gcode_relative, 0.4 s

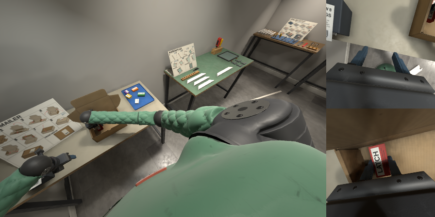R 800 114 30, 26 -1 -97, -1 -100 1, 39. L 581 318 146, 37 0 -93, -1 -100 0, 70. Base. Camera 124 -39 844, 49 -38 -79, -60 -80 1

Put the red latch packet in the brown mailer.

T1 G91 G1 X2.4 Y0.3 Z-6.7 A0.0 B0.0 C0.0 S30.2
